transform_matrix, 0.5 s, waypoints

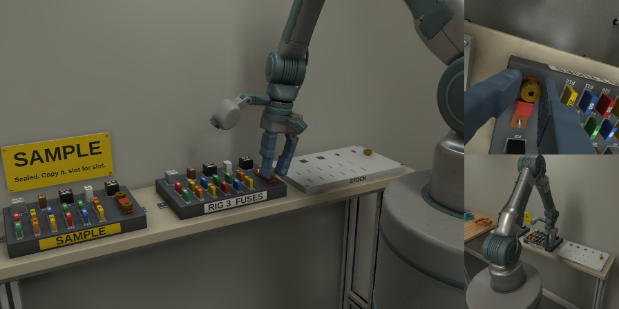R 525 21 47, 3 17 -98, 18 97 17, 25. Base. Camera -320 746 489, 76 -56 -34, -60 -80 -2
matrix: -0.984 0.178 0.032 0.525 0.181 0.969 0.171 0.021 -0.001 0.174 -0.985 0.047; gripper: 0.025
base: 0.000 0.000 0.000

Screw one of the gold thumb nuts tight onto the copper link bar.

matrix: -0.983 0.182 0.034 0.529 0.185 0.971 0.154 0.034 -0.005 0.157 -0.988 0.046
base: 0.000 -0.001 -0.003
